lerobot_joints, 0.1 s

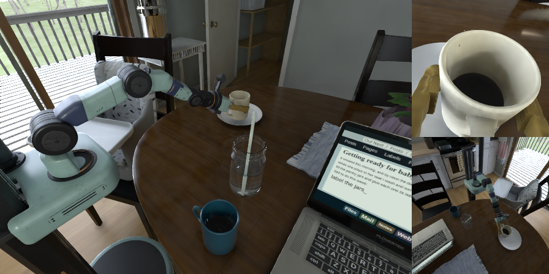R joints 10 66 63 13 -13 -10, 638 -110 95, 87 -20 -44, -23 -97 -1, 77. Torso joints 642. Camera 18 -528 513, 57 55 -61, 68 -74 -4
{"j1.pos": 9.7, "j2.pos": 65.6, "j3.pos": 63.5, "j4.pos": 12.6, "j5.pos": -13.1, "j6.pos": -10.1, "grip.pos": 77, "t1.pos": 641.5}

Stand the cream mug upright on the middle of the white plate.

{"j1.pos": 8.1, "j2.pos": 74.0, "j3.pos": 46.3, "j4.pos": 8.7, "j5.pos": -3.6, "j6.pos": -8.1, "grip.pos": 67, "t1.pos": 641.7}
